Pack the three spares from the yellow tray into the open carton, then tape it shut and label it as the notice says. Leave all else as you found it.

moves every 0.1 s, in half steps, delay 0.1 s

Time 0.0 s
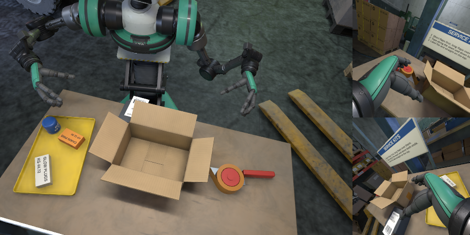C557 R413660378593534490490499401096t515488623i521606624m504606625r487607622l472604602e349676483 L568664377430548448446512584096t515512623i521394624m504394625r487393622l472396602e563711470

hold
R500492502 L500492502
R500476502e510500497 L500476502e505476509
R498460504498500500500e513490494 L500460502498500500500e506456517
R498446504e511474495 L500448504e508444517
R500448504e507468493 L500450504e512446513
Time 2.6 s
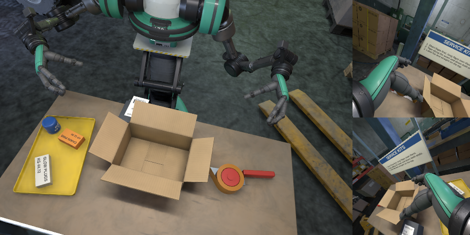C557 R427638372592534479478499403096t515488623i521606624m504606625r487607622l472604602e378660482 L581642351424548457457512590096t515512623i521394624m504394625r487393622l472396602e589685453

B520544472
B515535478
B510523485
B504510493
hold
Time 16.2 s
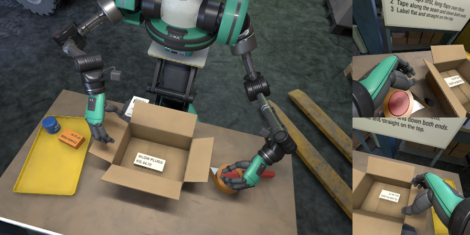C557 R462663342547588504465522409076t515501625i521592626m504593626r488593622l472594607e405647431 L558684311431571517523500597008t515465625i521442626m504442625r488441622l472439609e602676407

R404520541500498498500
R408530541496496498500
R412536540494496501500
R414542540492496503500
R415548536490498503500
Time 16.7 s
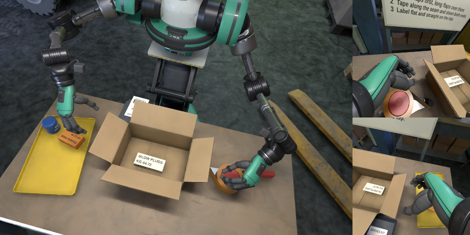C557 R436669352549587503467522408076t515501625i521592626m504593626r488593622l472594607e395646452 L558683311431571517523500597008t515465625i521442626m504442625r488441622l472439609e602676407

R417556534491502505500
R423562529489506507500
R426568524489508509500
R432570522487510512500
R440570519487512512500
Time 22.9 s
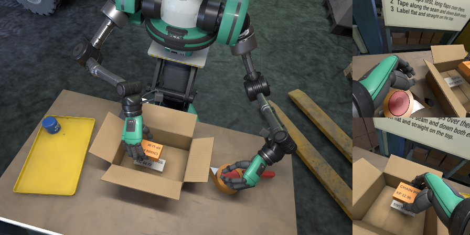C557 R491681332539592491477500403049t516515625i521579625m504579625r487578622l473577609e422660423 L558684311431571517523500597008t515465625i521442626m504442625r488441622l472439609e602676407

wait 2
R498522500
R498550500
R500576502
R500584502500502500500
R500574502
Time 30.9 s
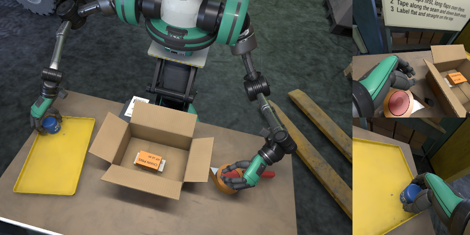C557 R385712370513599488431500427057t515511625i521582625m504583625r487583622l473585609e394652479 L558684311431571517523500597008t515465625i521442626m504442625r488441622l472439609e602676407

Rt500503500i500495500m500495500r500495500
Rt500503500i500495500m500500499r500495500l500496500
Rt500504500i500498500m500499500
Rt501513498i500495499m500497499
Rt501521496i500491498m500494499
Rt501521496i500489498m500494499
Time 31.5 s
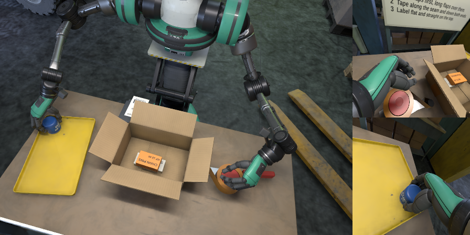C557 R385712370513599488431500427051t515513625i521579626m504581625r487575622l473577609e394652479 L558684311431571517523500597008t515465625i521442626m504442625r488441622l472439609e602676407

Rt501521496i499486498m500491499r500498500l500498500
Rr500497500l500497500
Rm501490498
Rt501521496r500497499
R500496500
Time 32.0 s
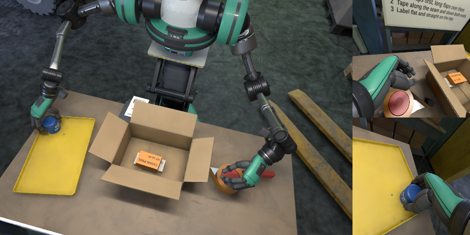C557 R385712370512599488431500427049t516515624i521578625m504580625r487573622l473574609e394652479 L558684311431571517523500597008t515465625i521442626m504442625r488441622l472439609e602676407

R500474500
R502448498
R511426493500498500500
R522418483502496496500
R541420467501492494500
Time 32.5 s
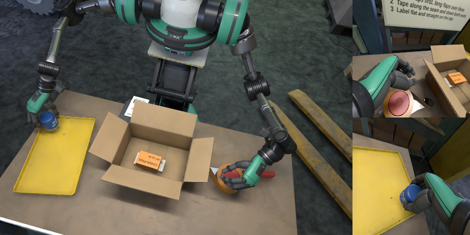C557 R386701369513598488432500427049t516515624i521578625m504580625r487572621l473574609e393648479 L558684311431571517523500597008t515465625i521442626m504442625r488441622l472439609e602676407

R555426453503490492500
R562432445503488490500
R564434442503486488500
R566436444503486488500
R566436446501488490500
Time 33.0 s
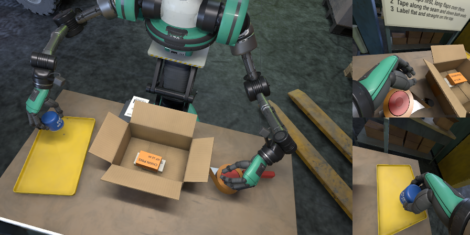C557 R402682356523597493440508420049t516515624i521578625m504580625r487572621l473574609e395653464 L558684311431571517523500597008t515465625i521442626m504442625r488441622l472439609e602676407

R569438448499488492500e525510421
R573440449497488494500
R579446453492492501500
R586452458485494506500
R593458467479496510500
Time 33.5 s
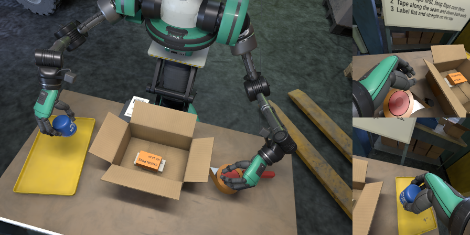C557 R423667342527596492449508414049t516515624i521578625m504580625r487572621l473574609e401654444 L558684311431571517523500597008t515465625i521442626m504442625r488441622l472439609e602676407

R600466473476498515500e528512463
R604474476478498517500e535516458
R606482478481496514500e539512455
R606492480489492509500t500522496e541508451
R607500482497490506500e539492449
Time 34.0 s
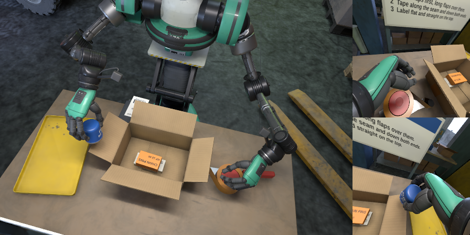C557 R450659335515596475453485413049t515515624i521578625m504580625r487572621l473574609e410657433 L558684311431571517523500597008t515465625i521442626m504442625r488441622l472439609e602676407

R605508484502490504500e536482448
R605508486506488501500e536472448
R605514488510486501500e542472447
R605512486512486501500e550476448
R605514488512486499500e553470450
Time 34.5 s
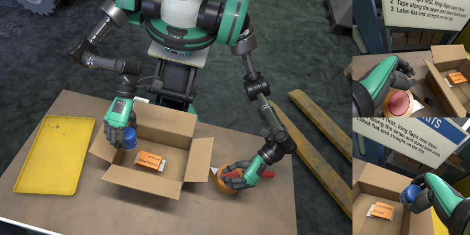C557 R479662331515597481463488408049t515515624i521577625m504580625r487573621l473574609e421652419 L558684311431571517523500597008t515465625i521442626m504442625r488441622l472439609e602676407

R605514488510488499500e557472453
R603514486510488499500e562470457
R603520488510486499500e560458459
R593532487508490499500e550452466
R579548487504494500500e547468474
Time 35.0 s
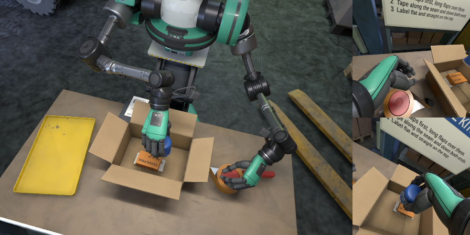C557 R507668329516598494474498403049t515515624i521577625m504580625r487573621l473574609e437643406 L558684311431571517523500597008t515465625i521442626m504442625r488441622l472439609e602676407

R555552490502496500500
R531544492
R512524497
hold
hold
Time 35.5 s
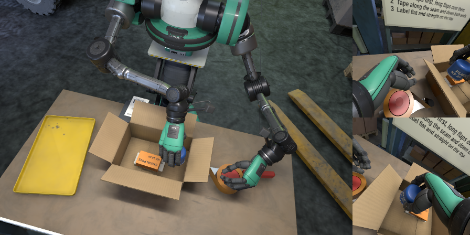C557 R518678327516599496477500403049t515515624i521577625m504580625r487573621l473574609e446641403 L558684311431571517523500597008t515465625i521442626m504442625r488441622l472439609e602676407

R500498500
hold
hold
R502514514
R503532526
R502560520e491518507
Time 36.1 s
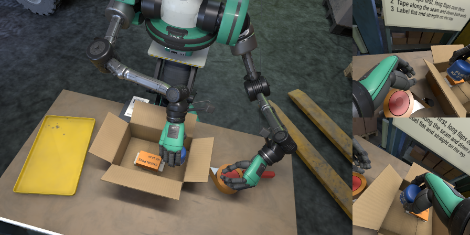C557 R518680328516599496477500403049t515515624i521577625m504580625r487573621l473574609e445642403 L558684311431571517523500597008t515465625i521442626m504442625r488441622l472439609e602676407

R501580508e496514504
R500586502
R500580500
R500566500
R500548500
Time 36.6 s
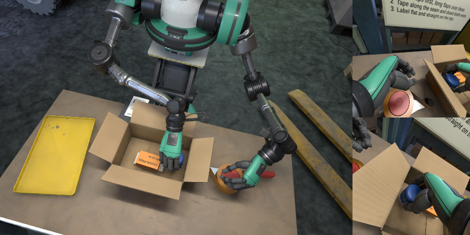C557 R518700330516599496477500403049t515515624i521577625m504580625r487573621l473574609e445648405 L558684311431571517523500597008t515465625i521442626m504442625r488441622l472439609e602676407

R500536502
R500530502t500517498i500491499m500493499r501499500
R500518500t500506500i500497500m500498500r500499500
Rt500499500i500501500m500501500r500501500l500501500
Rt500499500i500501500m500501500r500501500l500502500
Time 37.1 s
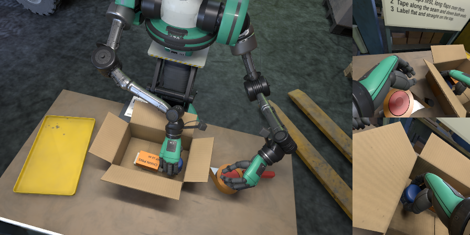C557 R519710330516599496477500403050t515514625i521578625m504580625r487573622l473574609e446652406 L558684311431571517523500597008t515465625i521442626m504442625r488441622l472439609e602676407

Rt500499500i500502500m500502500r500502500l500503500
Rt500498500i500503500m500502500r500503500l500503500
Rt500494500i500506500m500505500r500507500l500507500
Rt500491500i500510500m500510500r500515500l500513500
Rm500507500r500514500
